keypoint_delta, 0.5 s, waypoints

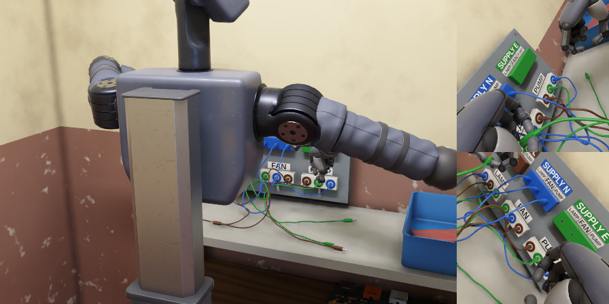R 257 507 1430, 6 98 20, -12 -19 97, 9, tips 17 30 106, 18 64 108, 7 44 74, -10 40 66, -21 39 60. L 64 472 1548, 24 96 13, -93 27 -26, 0, tips 19 -37 105, 19 -57 107, 7 -45 63, -10 -43 56, -22 -42 51. Base. Camera 673, 0 28 96, 100 2 0

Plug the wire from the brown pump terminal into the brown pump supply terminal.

R531540470499502472518507471t500500500i500500500m500500499r500500499l500500500 L566493499519497496520495484t501482489i505520483m500500500r500500500l501501501 B500500500
